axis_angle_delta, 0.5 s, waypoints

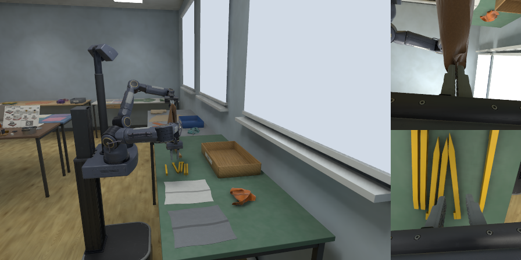R 437 -50 79, 0 0 -100, -99 -11 0, 32. L 453 243 414, 2 -95 -32, 100 2 0, 2. Base. Camera 312 -1622 688, 17 95 -25, 99 -17 0

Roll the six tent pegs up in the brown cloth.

right position: 0.0 1.0 -3.5; rotation: 0.80 -0.60 0.02 0.6; gripper: 2.1
left position: 0.0 0.0 0.0; gripper: 0.0
base: 0.0 0.0 0.0
